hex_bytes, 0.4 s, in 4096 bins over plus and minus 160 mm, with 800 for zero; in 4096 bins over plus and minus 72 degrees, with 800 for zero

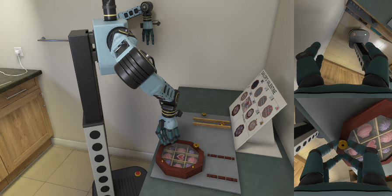R 64 597 759, -6 100 -6, 69 0 -73, 18, tips 19 -17 130, 19 17 131, -19 6 127, -19 -7 127. L -5 286 1474, 0 100 0, 25 0 -97, 106, tips 19 61 131, 19 -61 131, -19 -61 131, -19 61 131. Base. Camera 662, -2 44 90, 100 4 0

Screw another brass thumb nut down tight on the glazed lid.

8337727FF8737F6D36F7F8008008008007F27F48008008008008127F57FE8047FE8008008000D1800800800800800800800800800800800800800800800
